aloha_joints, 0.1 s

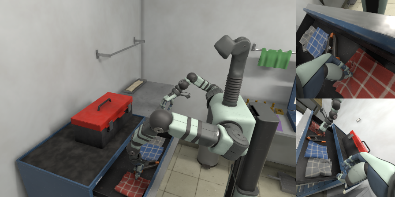R joints 147 110 62 138 72 -9 -86, 363 -306 1076, 17 12 -98, 80 56 20, 22, tips 13 22 104, 18 57 105, 3 56 105, -11 57 103. L joints 113 7 26 92 17 -25 -111, 474 126 880, 13 41 -90, 28 86 44, 0, tips 13 -33 106, 14 -44 106, 6 -37 53, -9 -35 48. Torso joints 797. Base. Camera 302 894 1734, 14 -89 -44, -99 -16 2
[1.971, 0.128, 0.451, 1.606, 0.302, -0.442, -1.931, 0.00, 0.013, -0.033, 0.106, 0.014, -0.044, 0.106, 0.006, -0.037, 0.053, -0.009, -0.035, 0.048, 2.571, 1.913, 1.089, 2.413, 1.251, -0.151, -1.504, 0.27, 0.013, 0.022, 0.104, 0.018, 0.057, 0.105, 0.003, 0.056, 0.105, -0.011, 0.057, 0.103, 0.797, 0.000, 0.000, 0.000]

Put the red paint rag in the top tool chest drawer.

[1.974, 0.120, 0.452, 1.612, 0.300, -0.443, -1.939, 0.00, 0.014, -0.054, 0.097, 0.017, -0.025, 0.097, 0.006, -0.038, 0.053, -0.009, -0.035, 0.047, 2.571, 1.913, 1.088, 2.413, 1.251, -0.151, -1.504, 0.27, 0.013, 0.022, 0.104, 0.018, 0.057, 0.105, 0.003, 0.056, 0.105, -0.011, 0.056, 0.103, 0.797, 0.000, 0.000, 0.000]
